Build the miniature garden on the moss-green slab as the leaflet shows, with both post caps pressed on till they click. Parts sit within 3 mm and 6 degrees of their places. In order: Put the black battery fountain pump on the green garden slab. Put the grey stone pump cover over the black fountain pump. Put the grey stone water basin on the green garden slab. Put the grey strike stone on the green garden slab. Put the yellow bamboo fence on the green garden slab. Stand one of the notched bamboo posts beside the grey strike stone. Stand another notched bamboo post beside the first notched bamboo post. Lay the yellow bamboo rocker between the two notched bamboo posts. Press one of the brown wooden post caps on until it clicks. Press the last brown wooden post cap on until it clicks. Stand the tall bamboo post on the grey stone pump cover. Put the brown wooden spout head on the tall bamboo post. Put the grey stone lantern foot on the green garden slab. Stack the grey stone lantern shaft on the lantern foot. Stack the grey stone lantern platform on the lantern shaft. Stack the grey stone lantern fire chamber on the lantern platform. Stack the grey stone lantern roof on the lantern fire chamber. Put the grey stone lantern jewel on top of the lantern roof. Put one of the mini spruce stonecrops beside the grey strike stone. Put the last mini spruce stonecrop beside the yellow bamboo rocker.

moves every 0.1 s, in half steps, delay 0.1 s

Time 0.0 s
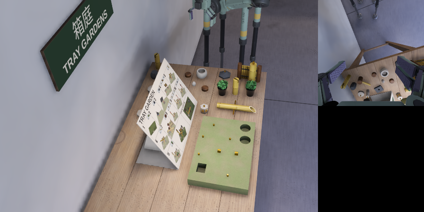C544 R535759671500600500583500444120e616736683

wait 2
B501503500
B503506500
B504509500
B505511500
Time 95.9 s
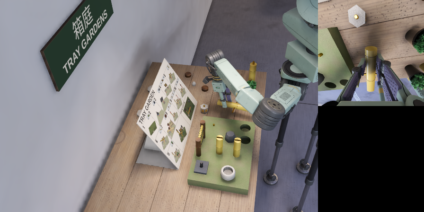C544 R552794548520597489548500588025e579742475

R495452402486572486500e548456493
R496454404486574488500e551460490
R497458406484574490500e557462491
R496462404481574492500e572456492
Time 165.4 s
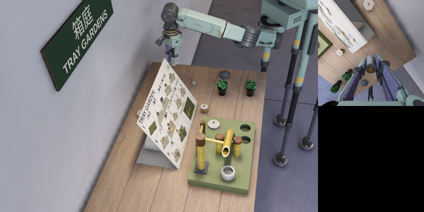C544 R497755587499600500442500582022e579727581

R563502405500492497500
R557520397502492499500
R557532397500494500500
R558540399499494498500
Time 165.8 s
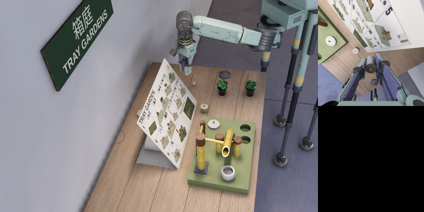C544 R510757566500600501438499578022e593728573

R557544397499492498500
R555546396500492500500
R555544398498492501500
R555548401498494501500
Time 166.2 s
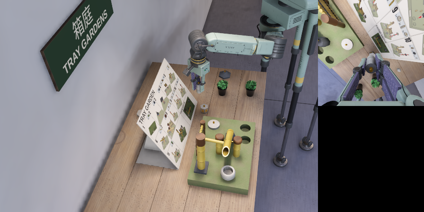C544 R522767543500600501434500575022e604733566

R553552405499494498500
R545562419
R536568436498496501500
R522560460
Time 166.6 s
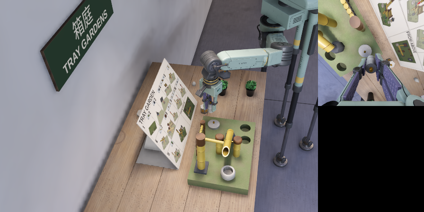C544 R533779524500600500431500572022e611740561

R509542483
R502522496499500498500
R500506500
hold
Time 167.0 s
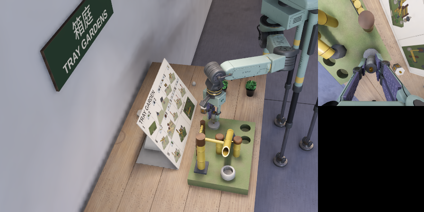C544 R535787520500600500430500572022e615745559

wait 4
R500500500
R500504500
R501508502
R501510502
